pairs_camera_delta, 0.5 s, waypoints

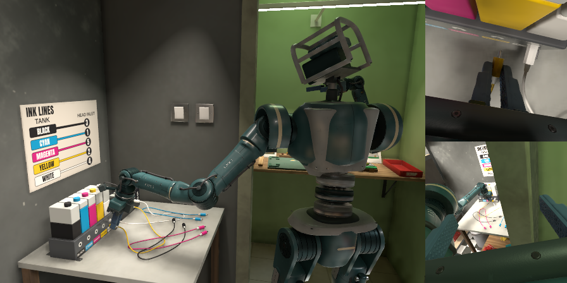R 478 -241 1351, -97 17 -18, -21 -18 96, 110. L -374 318 1116, -34 91 24, 22 -17 96, 12. Base. Camera 570, 1 -98 -18

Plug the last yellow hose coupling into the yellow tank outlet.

R: position x=+0 y=+0 z=+0 | L: position x=-13 y=-2 z=-5 rotation rx=-0.5 ry=+0.4 rz=-1.7 grip=-12 | base forward=+0 left=+0 turn_left=+0.0
